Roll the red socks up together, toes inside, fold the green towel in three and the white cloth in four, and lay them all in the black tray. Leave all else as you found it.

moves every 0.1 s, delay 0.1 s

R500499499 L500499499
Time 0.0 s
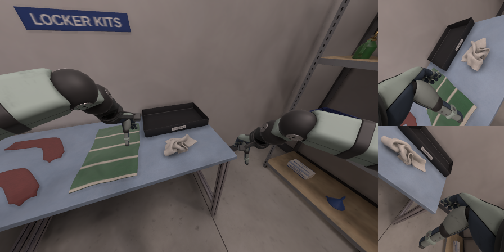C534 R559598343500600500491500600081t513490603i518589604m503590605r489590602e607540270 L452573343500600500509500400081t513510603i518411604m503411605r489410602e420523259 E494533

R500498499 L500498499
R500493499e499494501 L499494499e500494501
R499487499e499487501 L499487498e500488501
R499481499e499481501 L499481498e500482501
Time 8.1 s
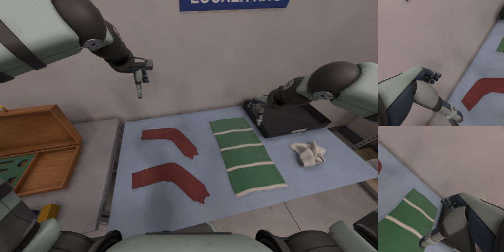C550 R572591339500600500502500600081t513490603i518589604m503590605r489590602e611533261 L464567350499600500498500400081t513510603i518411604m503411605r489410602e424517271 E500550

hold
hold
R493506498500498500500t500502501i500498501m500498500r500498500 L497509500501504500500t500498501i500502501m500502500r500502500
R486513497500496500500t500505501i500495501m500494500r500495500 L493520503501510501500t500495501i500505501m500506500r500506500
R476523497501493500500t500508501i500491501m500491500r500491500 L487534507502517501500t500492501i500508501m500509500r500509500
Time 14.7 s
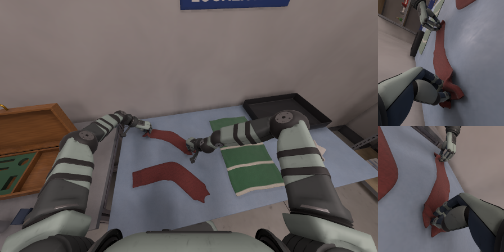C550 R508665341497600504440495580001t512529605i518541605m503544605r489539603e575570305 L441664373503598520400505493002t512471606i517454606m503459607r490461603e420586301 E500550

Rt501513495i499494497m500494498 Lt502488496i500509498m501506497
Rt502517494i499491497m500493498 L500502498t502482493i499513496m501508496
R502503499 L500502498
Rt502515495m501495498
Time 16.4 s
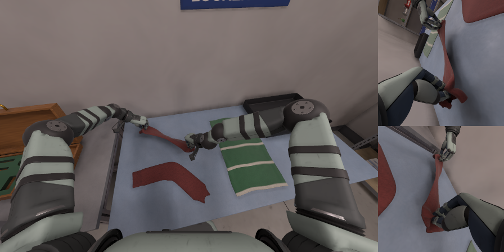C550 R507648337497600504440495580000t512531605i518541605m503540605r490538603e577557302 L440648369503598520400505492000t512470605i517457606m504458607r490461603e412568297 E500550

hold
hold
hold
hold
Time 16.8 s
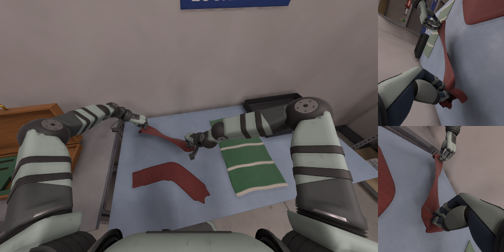C550 R507648337497600503440496580000t512531605i518541605m503540605r490538603e577557301 L440648369503598519400505492000t512470605i517457606m504458607r490461603e412568296 E500550

R505497493500498500500 L505496490499499500500
R510494487500496499500 L511493479497496500500
R515490479499494499500e520494492 L518490466494494500500
R519488473499492499500 L522488457492493500500
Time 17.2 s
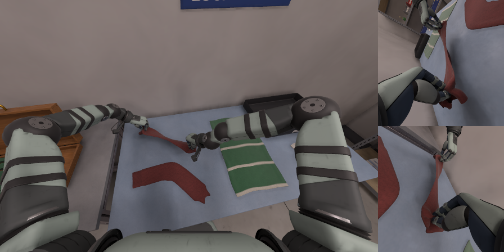C551 R510646332498600503436497577000t512531605i518541605m503540605r490538603e582555299 L444646361502599515401504487000t512470605i517457606m504458607r490461603e408561292 E500550

R521487471499491499500 L525487454492492500500e485479482
R522488472499491499500 L525488453492492501500e485483481
R518492472499492499500m501495498 L522491456492493500500e488486483
R514498473499494499500 L517497460493494500500e491491487
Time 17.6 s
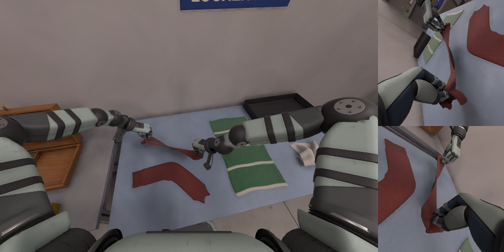C550 R518641320499600501427498568000t512531605i518541605m503540605r490538603e593551293 L453641342500600504403501476000t512470605i517457606m504458607r490461603e401553285 E500550

R507509474499496499500 L508509466496496500500e490501490
R501518475 L501519471
R496523475 L497524473499500500500
R495523475 L496523474
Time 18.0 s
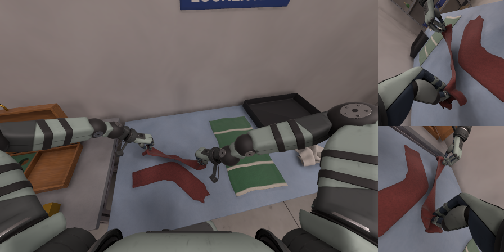C550 R519648310500600500424500565000t512531605i518541605m504540606r490538603e594556294 L454648329500600500404500473000t512470605i517457606m504458607r490461603e397555281 E500550

R496520474 L495519474
R496517473 L495517473
R496515472 L496515472
R496514473 L496514472
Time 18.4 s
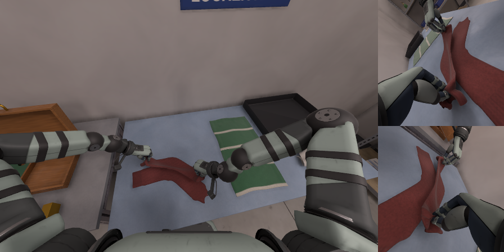C550 R517656299500600500424500565000t512531605i518541605m504540606r490538603e590563298 L452655318500600500404500473000t512470605i517457606m504458607r490461603e392558277 E500550

R496512474 L496512473
R496510475 L496509475
R497507479 L497507480e491508488
R498504484e495512503 L498504485e493507491
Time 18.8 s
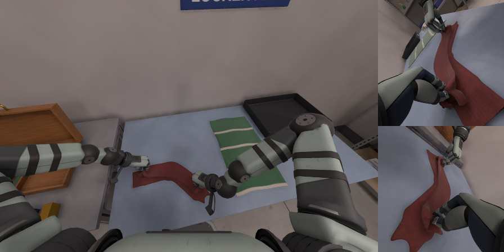C550 R515660289500600500424500565000t512531605i518541605m504540606r490538603e586570301 L450660308500600500404500473000t512470605i517457606m504458607r490461603e388561271 E500550

R499502491e499508501 L500502491
hold
hold
hold
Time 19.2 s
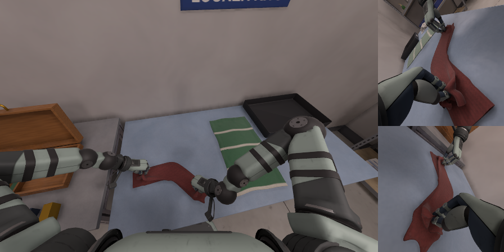C550 R515661287500600500424500565000t512531605i518541605m504540606r490538603e586573301 L449661306500600500404500473000t512470605i517457606m504458607r490461603e387563270 E500550

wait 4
L500499499
Rt501510497i499497499m500501499r499505500 L500498499t502488495i500504498m500502497r499496501
R501499499t500496499i500511501m499513500r498519502 Lt501503499i501490501m499488500r499487501
R501498499t500484500i500523501m499521500r499523501 L501497499t501515499i501480500m500480499r499478500
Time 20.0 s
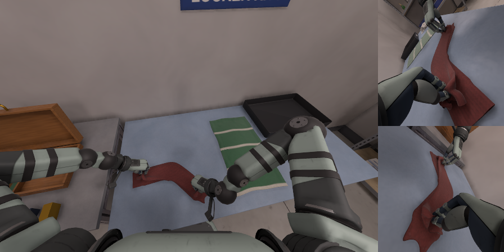C550 R515661287500600500424500565000t512531605i518541605m504541606r489540603e586573301 L449660306500600500404500473000t512470605i517456606m504457607r489459603e387562270 E500550

Rt500480500i499523500m500523500r500521500 Lt500519500i500477499m500477499r500479499
R500498499i500519499m500517500r502511498 L501497499m500484499r501486499
Rt500492500i500508499r501508498 Lt500508500i500492499r501490499
R501498499 L500497499i500498500
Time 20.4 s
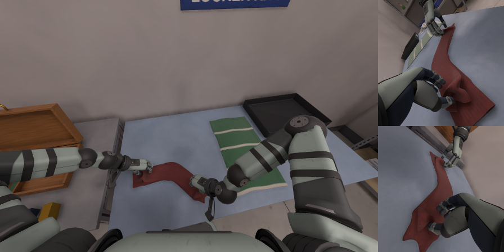C550 R515660287500600500424500565039t512513604i518565606m503565606r489563603e585572301 L449660306500600500404500473040t512486604i518434605m503435606r489437602e387562269 E500550

hold
R500497499 L501496499
R496493502497500498500 L501491499
R492488506495500495500 L501484499
